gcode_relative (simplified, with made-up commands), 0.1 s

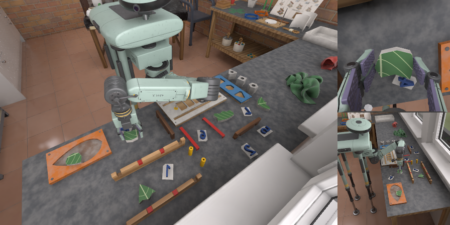R 491 -282 84, 0 0 -100, -24 -97 0, 64. Base. Camera 892 -334 638, -57 34 -75, 54 84 -2

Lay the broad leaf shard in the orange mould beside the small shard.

G91 G1 X-5.2 Y-16.3 Z4.7 A0.0 B0.1 C9.0 S51.4
